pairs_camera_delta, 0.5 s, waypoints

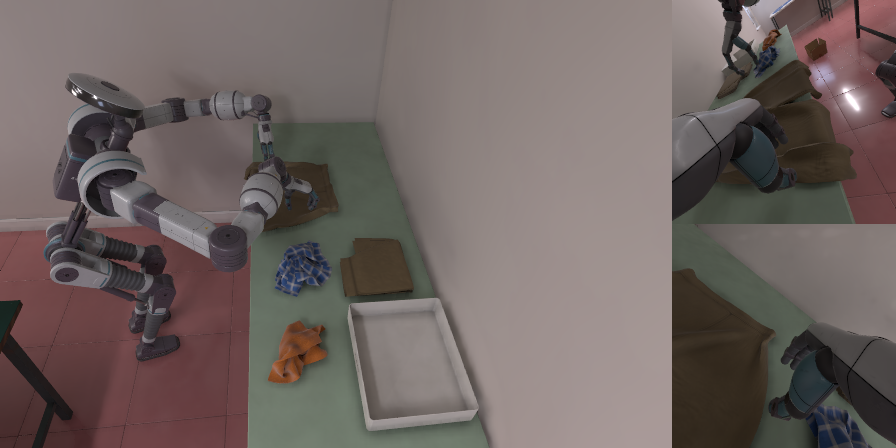R -155 -80 1901, -7 73 69, 96 -13 23, 67, tips 21 15 154, 30 102 155, 6 102 155. L -355 -349 2224, -7 72 69, -37 -66 66, 48, tips 21 -25 153, 29 -92 154, 6 -95 154. Base. Camera 1371, 6 -72 -69

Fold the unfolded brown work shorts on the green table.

R: position x=+63 y=-28 z=+35 rotation rx=+0.2 ry=-0.4 rz=-0.8 grip=-16 thumb thumb_x=+0 thumb_y=+9 thumb_z=-1 index index_x=+0 index_y=-7 index_z=+0 middle middle_x=+0 middle_y=-6 middle_z=+0 | L: position x=+1 y=+37 z=+4 rotation rx=-0.8 ry=+8.8 rz=+8.4 grip=-1 thumb thumb_x=+0 thumb_y=+0 thumb_z=+0 index index_x=+0 index_y=+1 index_z=+0 middle middle_x=+0 middle_y=+3 middle_z=+0 | base forward=+1 left=+0 turn_left=+0.0
